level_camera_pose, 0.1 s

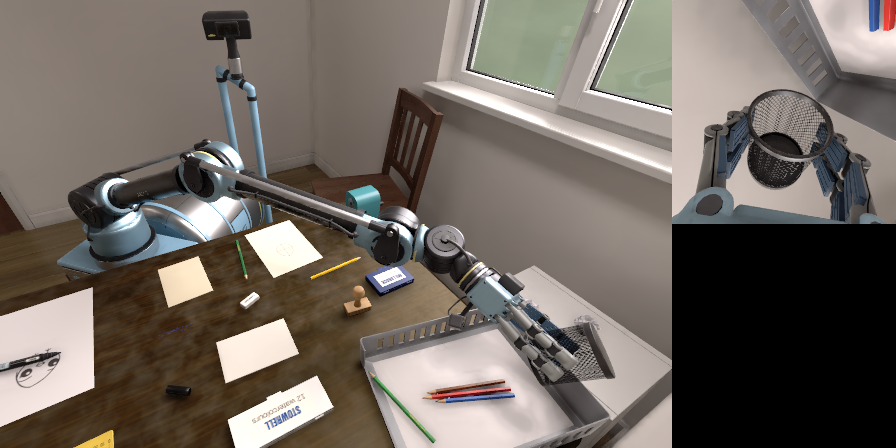R 362 501 327, 60 22 -77, 60 51 62, 79. Camera 647, 0 59 81, 100 -1 0
R591625332560522423560551562079

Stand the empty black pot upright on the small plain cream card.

R582624336559523423558554561070
